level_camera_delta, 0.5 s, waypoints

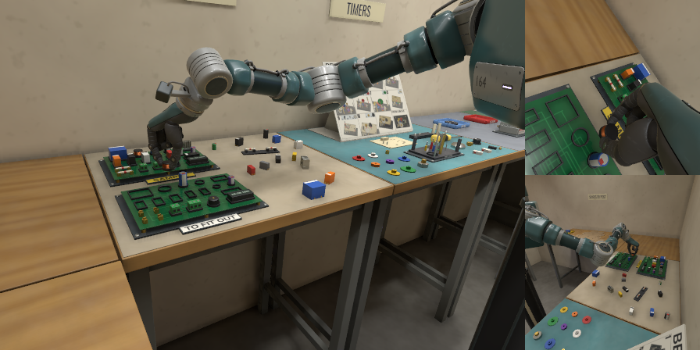R -195 258 679, 0 100 0, -88 0 47, 7, tips 15 32 124, 16 63 125, 6 45 63, -11 43 56, -22 42 51. Base. Camera 1178, 2 38 93, 100 -5 0

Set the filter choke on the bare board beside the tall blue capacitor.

R499523473500499500493t502513496i501489497m500500500r500500500l501500500 B500500500
